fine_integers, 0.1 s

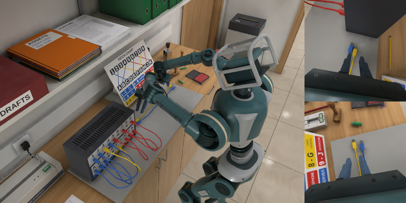R 595 -135 78, 8 -45 -89, -98 -18 1, 25. L 536 168 78, -11 57 -82, 98 18 0, 25. Base. Camera -304 936 1150, 52 -54 -66, -72 -69 0
59539,-13534,7841,21475,-17778,5130,2457,53620,16835,7827,-16755,-20108,-5299,2470,0,0,0

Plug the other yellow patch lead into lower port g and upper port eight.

59635,-14900,7112,21153,-17522,5641,2457,53564,16723,7095,-16487,-19729,-5533,2470,-3,4,0
